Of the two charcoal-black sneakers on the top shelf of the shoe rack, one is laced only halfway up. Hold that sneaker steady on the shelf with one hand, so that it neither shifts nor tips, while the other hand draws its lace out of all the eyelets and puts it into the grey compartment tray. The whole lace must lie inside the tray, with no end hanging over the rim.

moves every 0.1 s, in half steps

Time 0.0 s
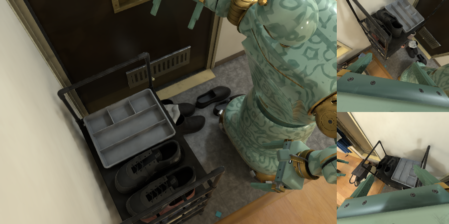C562 R501655403463558428412503548110e493676482 L560697310446581523538499592110e646688267

R502498501500500500495
R497500494 L496498498501500503500
R490504484499502502493 L488498496500498504496
R482508466497504505500 L474498493502496510500
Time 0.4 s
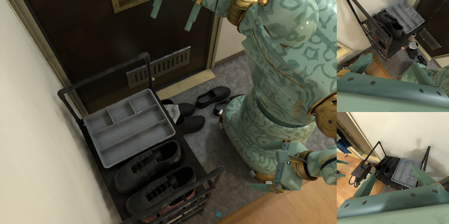C562 R500655400461557428413502549100e493676481 L558697309443579523537500593106e646688267

R470510449498506508495 L461498489501494516495
R460514430497510510500 L447498484502492522500
R454514420495510513495 L439496482502492526500
R450516413495510513500 L432496483501490528500e474532493
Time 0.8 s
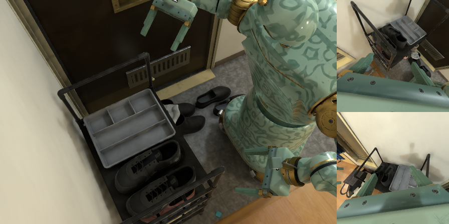C562 R491659384452552429416497554090e489677472 L546697305430568520532504595104e645690267

R449518411495512513495 L431496485502488526500
R448518410495512513500e488496444 L431498494501486521500
R449516411493512514495e494482459 L432498505499484515496
R448516413493512514500e498472461 L433500521497480510500
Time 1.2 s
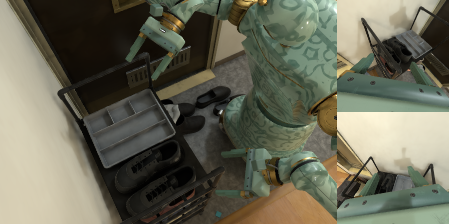C562 R479663364442545432422491562080e486675460 L531697304420558512520508598100e631700265

R448516413495510513482e499470454 L432504535496476503500
R451518416494510512500e502468454 L433504542497476496500
R453522422493510514482e503472454 L434504545497474494497
R463534436492508512500e504480462 L437506548497474494500
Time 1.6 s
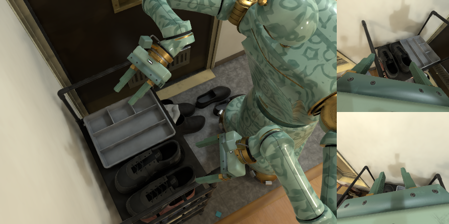C562 R468668346433537436428487568044e487669449 L516699313421561495501510600097e602702266

R473548452489508508494e508466480 L439506549497474494500e389432524
R481564472492504503500e510460494 L441510548497474494500e409392523
R493574487497496496494e507474504 L445512546496474495500e421382531
R498580495503490490500e500498509 L456522545497476496500e429402542
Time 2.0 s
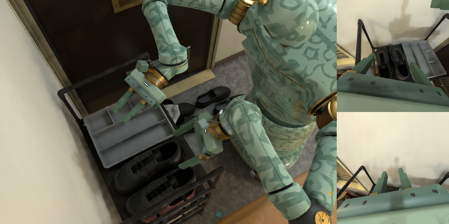C562 R465683340432534435428489569032e488662447 L503702323426563479483512598097e580683272

R501578494508486484494e494518508 L472534542501478498496e439426547
R502576492515482479500 L486548540504480502500e451436547
R504572493518480478494 L499560540505482503500e457440548
R504570493518480478500 L508566540505484503500e456446554
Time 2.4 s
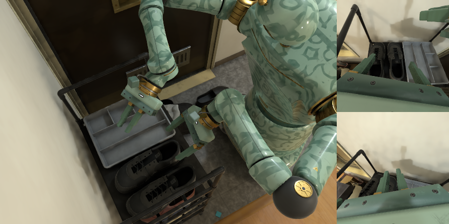C562 R465698338446549432420493559020e487667448 L500712331429563470469510595093e568667283

R504572493519480476494 L511570540507484504497e454452564
R504570493519480476500 L512572538506484505500e449462573
R504568493519480476500 L513570536506484505500e448472583
R503564495518480478500 L511564535507484504500e452486579
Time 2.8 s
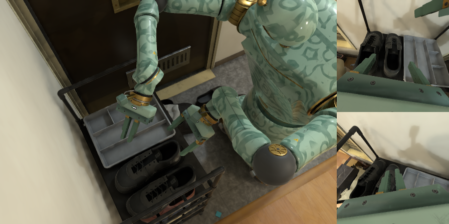C562 R466714336466567434411501546014e486672445 L501728339430562464458504591090e557659299

R505556496516482481500 L510556532505486503500e459500567
R505544498512488486500 L510544525504490502500e469508551
R504528497507492490500 L505528516504494502500e482506536
R503512499505496496500 L504514509
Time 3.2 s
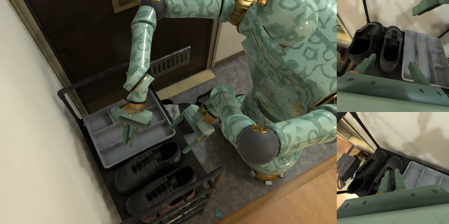C562 R466724335482576438407508536014e486675442 L503738345431561461450500587090e550660311

hold
hold
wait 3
L502498501
R502496501
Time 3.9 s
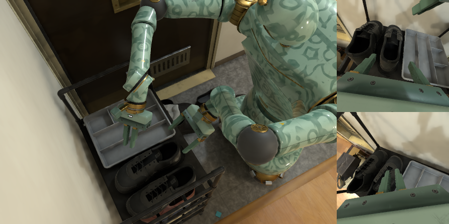C562 R466725335482577438407508536014e486675441 L503738345432562461451500587090e550660311

L502496501
hold
L502498501
hold
R502500501500498500500 L498502499
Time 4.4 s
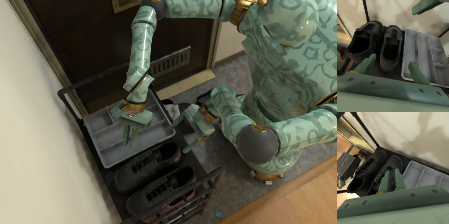C562 R466724335482577438407507536014e486675441 L503738345432562461451500587090e550660311

R503508499504496497500 L487508491
R504518497506494492500 L473516479e501508489
R507528495509492487500 L457524466e501512489
R510536494512490486500 L448530462e499520488
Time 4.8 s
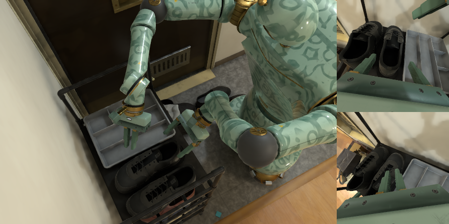C562 R467728335489580441406511533014e486677439 L497742341432562461450500587090e550662309

R513538493515488485500 L452532466e497526487
R510536494513488484500 L460530473e496522495
R509528496509490487500 L472522481
R507518499506492492500 L483514489
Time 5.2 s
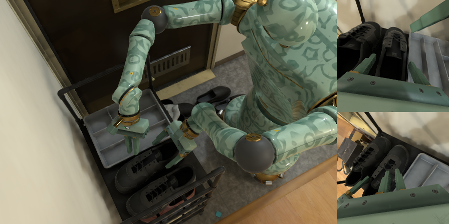C562 R469736333502585448405519526014e487681432 L488748334432562461450500587090e549667308

R504510500 L493506496
L498502499
hold
L502498501500500500460
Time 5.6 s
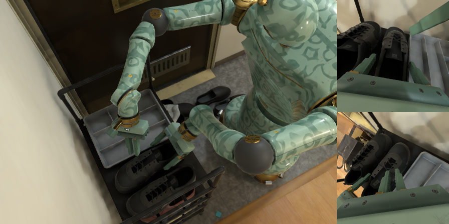C562 R470738333506586450405520524014e487682430 L487750333432562461451500587090e549668308

L502498501500500500460
L502498501500500500460
L502498501500500500490
L502500501500500500490
L502508501500500500490e496502507
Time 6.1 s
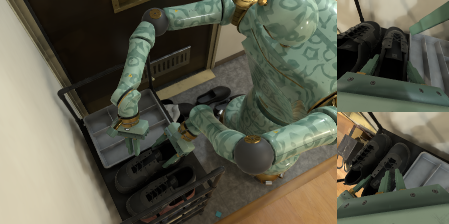C562 R470737333506586449405520524014e487682430 L487750333432562461450500587072e549668308

L502516501e493502514
L502524501e492506516
L502528501e493512510
L502530501e494516503
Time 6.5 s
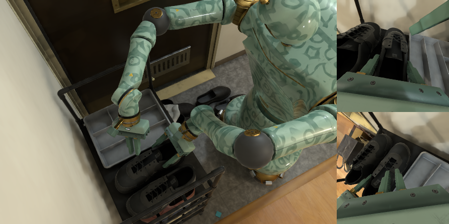C562 R470737333505586449405520524014e487682430 L487750333430559460451500587072e548667310

Le495516502
R496504498 L498504499500500500500
hold
R500498500
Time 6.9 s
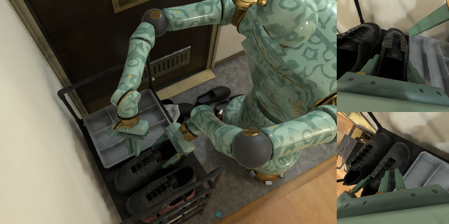C562 R470738333506586449405520524014e487683430 L486750334430559460451500587072e548666311

L498504499
hold
L498502499e500496504
L500502500
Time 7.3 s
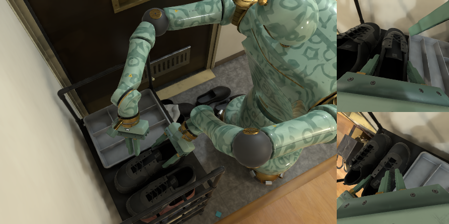C562 R470738333505586449405520524014e487682430 L486750334430559460451500587072e548666311

R503500495 L500502500501500498500
R511504474 L500508500
R518510456 L502514501502500496500
R522520448 L503522499503500495500
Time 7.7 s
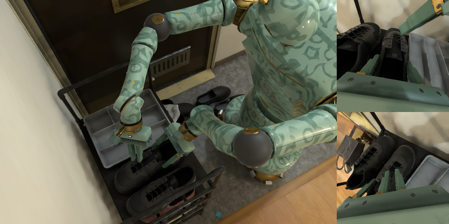C562 R472739328506586449405520524014e489683425 L486750334430559460451500587072e548666311

R519530454501498498500 L503526499504498493500
R510534472 L503528499
R501532489500500500500
R496520498
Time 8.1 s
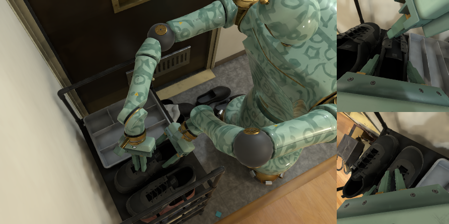C562 R475745321507586450405521523014e491687418 L486750334430559460451500587072e548666311

R496510498
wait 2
R498508499
R498508499502500501497
R498508499502500501496
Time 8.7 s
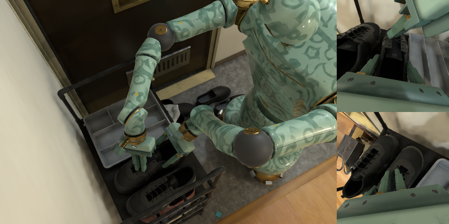C562 R475745321506586450405521523013e491688418 L486750334430559460451500587072e548666311

R496508500
R494508499500500500497
hold
hold
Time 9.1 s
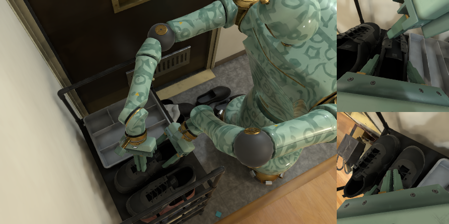C562 R476745321507586449405521523006e491688418 L486750334430559460451500587072e548666311

hold
R490502497
R491496491
R496492478
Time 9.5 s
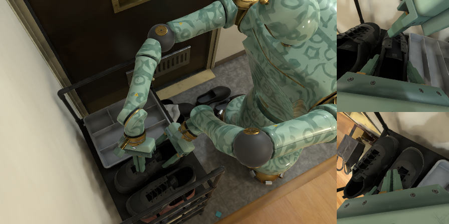C562 R475744320507586450405521523004e492688417 L486750334430559460451500587072e548666311

R504492466500500500497
R503498468
R501504476500502500514
R500502487
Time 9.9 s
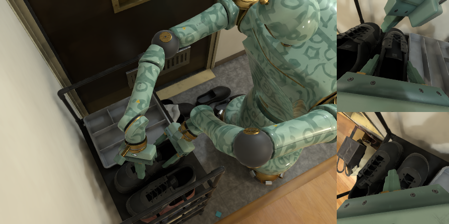C562 R476744314506586450405521524011e495688410 L486750334430559460450500587072e548666311

hold
R498502499
R496500503
R493488514
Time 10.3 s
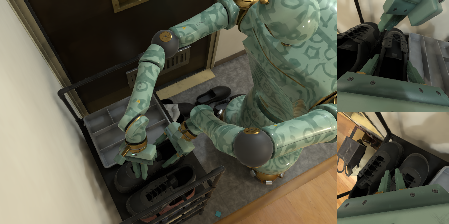C562 R476743314506586450405521524014e495687410 L486750334430559460450500587072e548666311

R486476531
R478472556
R472480576
R472490571
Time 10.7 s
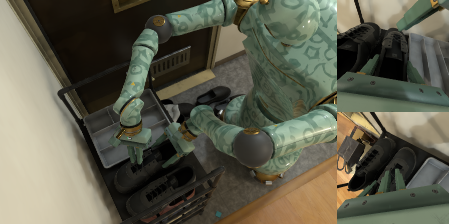C562 R472737328506586449405520524014e489683423 L486750334430559460450500587072e548666311

R480500553
R488502528
R495502509
hold
hold
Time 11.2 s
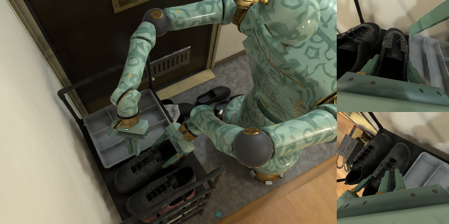C562 R470737333506586450405521524014e487683430 L486750334430559460450500587072e548666311

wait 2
R496506498
R495508497
hold
R496504498
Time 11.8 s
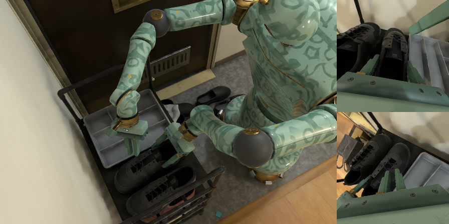C562 R469738333506586450405521524014e487683429 L486750334430559460450500587072e548666311

hold
hold
R509506478
R520512456500498500500
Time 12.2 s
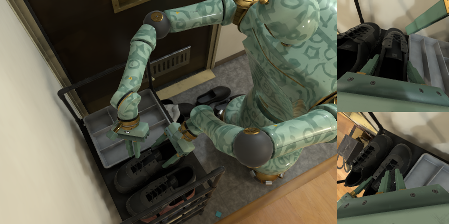C562 R470738331506586450405521524014e488683428 L486750334430559460450500587072e548666311

R524524449
R518532456
R509534473
R503532490
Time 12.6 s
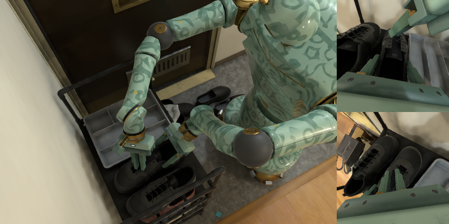C562 R475744322507586450405521523014e491687419 L486750334430559460450500587072e548666311

R499522497
R498514499
hold
R498514499503500499486 L502528501
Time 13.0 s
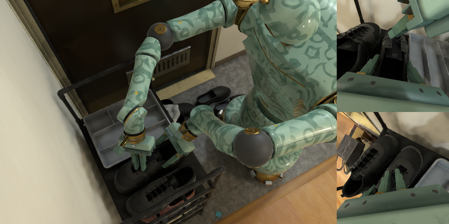C562 R475745322507586449405521523014e491688419 L486750334430559460450500587072e548666311

hold
hold
L503528499
R494514499
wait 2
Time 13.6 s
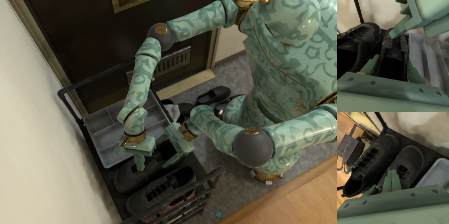C562 R475745322507586450405521523000e491688418 L486750334430559460450500587072e548666311

R496506495
R496498491
R497492489
R498488490
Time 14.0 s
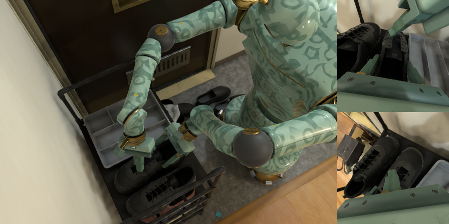C562 R475744320507586450405521523000e492687417 L486750334430559460450500587072e548666311

R499492493
hold
hold
hold
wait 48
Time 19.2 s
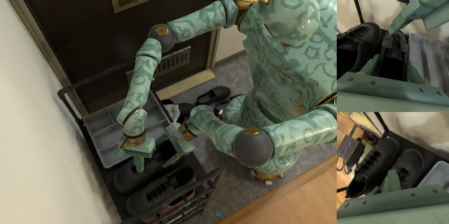C562 R475743320507586450405521523000e492687416 L486750334430559460450500587072e548666311

R499506488
R501508476
R502508470
R501506471500500500514
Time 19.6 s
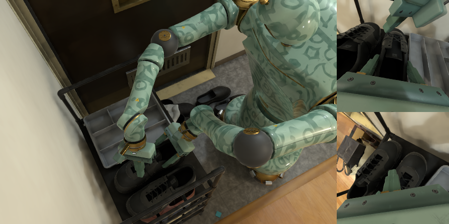C562 R476744315507586450405521523000e494688411 L486750334430559460450500587072e548666311

R502506483
R501504494
hold
R497500501
R493488514
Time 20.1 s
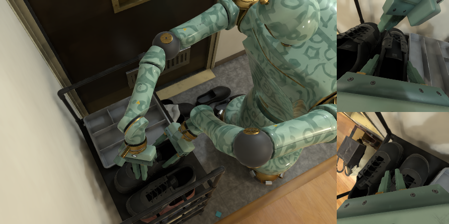C562 R476744314507586450405521523014e495688409 L486750334430559460450500587072e548666311

R485476533
R477472558
R470478575
R473490569
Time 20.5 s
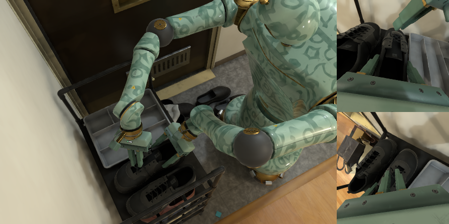C562 R472738325506586450405520523014e490684422 L486750334430559460450500587072e548666311

R480500553
R490504528
R495504509
hold
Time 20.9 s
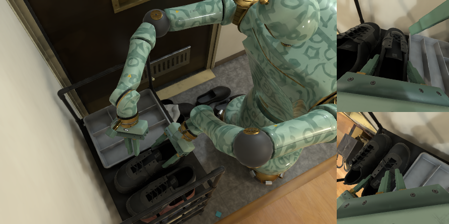C562 R469737333506586450405520523014e487683429 L486750334430559460450500587072e548666311

hold
R508506475
R520512452
R524522445
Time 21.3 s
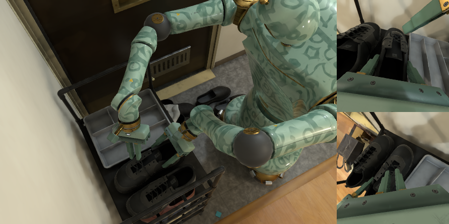C562 R472738328507586450405521523014e489684424 L486750334430559460450500587072e548666311

R519530454
R512532472
R504532488
R499524497
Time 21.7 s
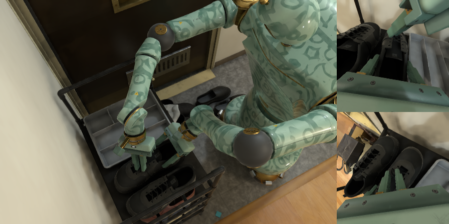C562 R475745321507587450405521523014e491688418 L486750334430559460450500587072e548666311

R498512499
hold
R498508499
R498508499500500500497
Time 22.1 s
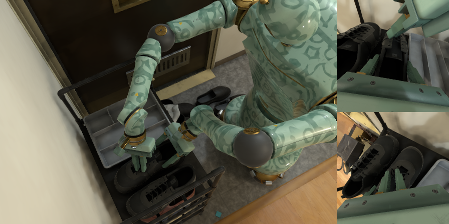C562 R475745321506586450405521523014e491688418 L486750334430559460450500587072e548666311

hold
R497508501500500500497
hold
R497508501501500498497
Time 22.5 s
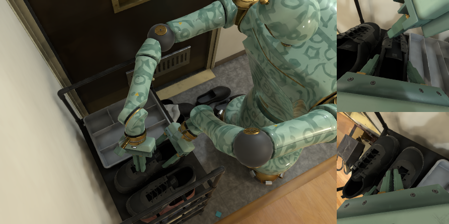C562 R475745321507586449405521523003e491688418 L486750334430559460450500587072e548666311

hold
R497510501
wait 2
R497502496
R498496490
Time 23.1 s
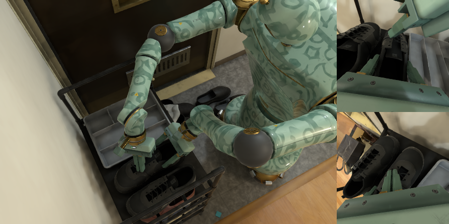C562 R475745321507586449405521523003e491688417 L486750334430559460450500587072e548666311

R500490478
R503488468
R502492461
R504498457
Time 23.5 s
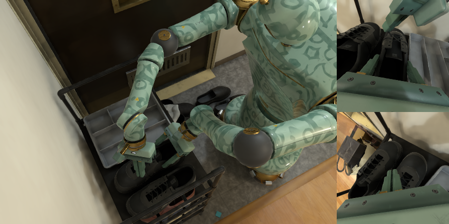C562 R476743315507586450405521523003e495688410 L486750334430559460450500587072e548666311

R504500462
R503498468499500502511 L502528501
R502498479 L501526503505502494500
hold
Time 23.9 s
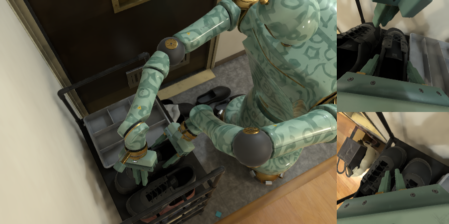C562 R477742308507587451405520523014e500688403 L486750333431559459449500586072e548666312

R496504500
R497502501 L502526501
R495494513
R489484530
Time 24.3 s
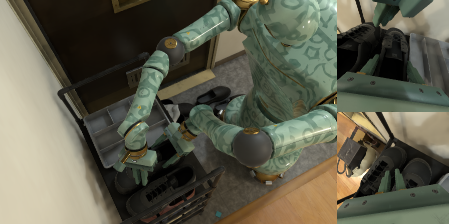C562 R477742310506586450405520523014e498687405 L486750333431559459449500586072e548666311

R482480547
R479482561
R476490573499500497500
R475498575
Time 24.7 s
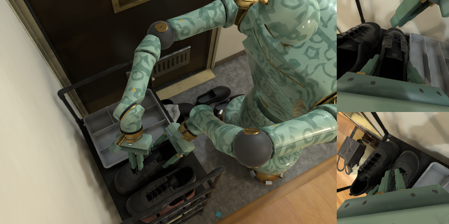C562 R472737323506586450405520523014e490684419 L486750333431559459449500586072e548666311

R480504560
R485506542
R491504522
hold
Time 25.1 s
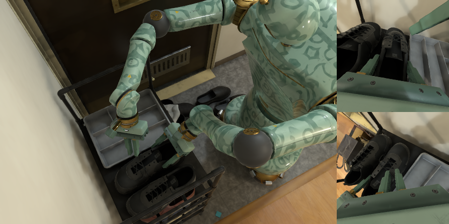C562 R469738333506586449405521523014e487684429 L486750333431559459449500586072e548666311

hold
hold
R507504481
R518504464
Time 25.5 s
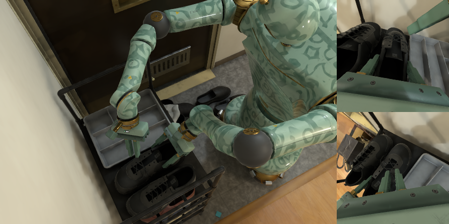C562 R470738331507586449405521523014e488684428 L486750333431559459449500586072e548666311

R526506450502498501500
R528508445
R522518457
R512528477
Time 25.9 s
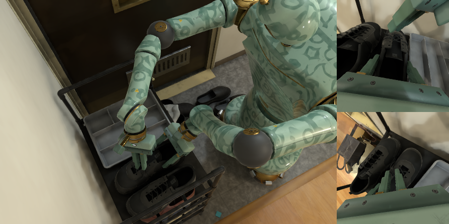C562 R476740321507587450405520522014e491685418 L486750333431560459449500586072e548666311

R505530491
R502528496
R499518497
R498510499
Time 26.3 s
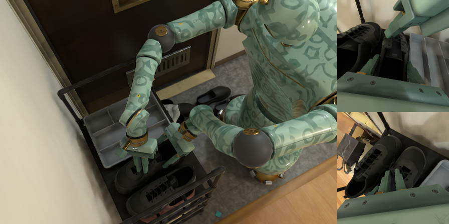C562 R477745320507586450405520523014e492688417 L486750333431560459449500586072e548666311

hold
hold
R498502499500498500497
R498502499500498500496
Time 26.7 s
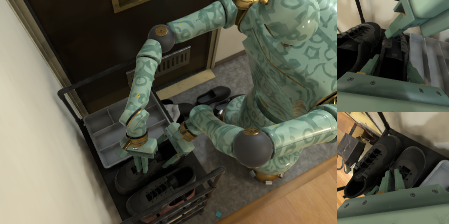C562 R477745320507586450405520522012e492688417 L486750333431560459449500586072e548666311

hold
R498504499500500500497
hold
R496504500500502500497
